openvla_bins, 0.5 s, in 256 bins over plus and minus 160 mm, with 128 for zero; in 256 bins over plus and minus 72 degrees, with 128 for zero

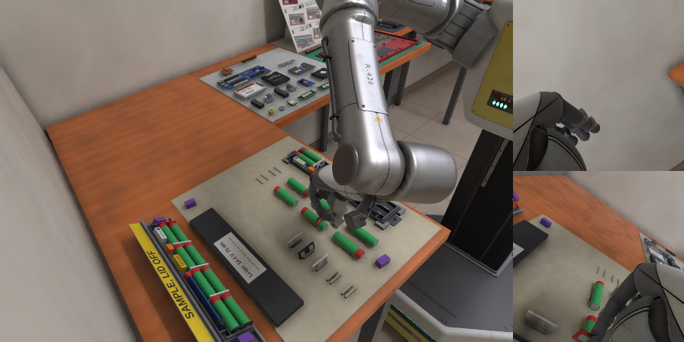R 131 86 606, 1 69 72, -54 -60 59, 0, tips 19 43 122, 20 58 123, 7 48 68, -11 46 60. L 360 104 170, 10 75 66, 79 -46 41, 104, tips 9 10 133, 25 -112 135, 6 -113 135, -11 -113 131. Base. Camera 530, -10 -75 -65

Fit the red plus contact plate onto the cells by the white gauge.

121 64 196 128 128 127 0 128 128 128 128 128 128 128 128 128 128 128 128 128 128 128 128 128 128 255 128 128 128 128 128 128 128 128 128 128 128 128 128 128 128
